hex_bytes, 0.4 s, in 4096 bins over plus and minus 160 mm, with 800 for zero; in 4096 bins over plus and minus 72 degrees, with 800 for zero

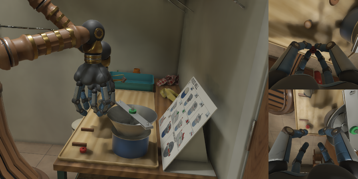R -134 346 799, 1 100 1, 73 0 -68, 58, tips 0 -39 179, 38 0 179, 0 39 179, -38 0 178. L -129 436 996, 1 100 -1, 92 -1 -38, 22, tips 0 19 179, 21 0 178, 0 -22 179, -21 0 178. Base. Camera 1337, 2 31 95, 100 -6 0

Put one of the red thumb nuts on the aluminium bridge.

6BC73BC0E7F97F47DAB2C8008008008008008008008008008008008007D39234658057FAAA7F6F8007DF7E37D380A7ED7F28437D78327FD7DC800800800
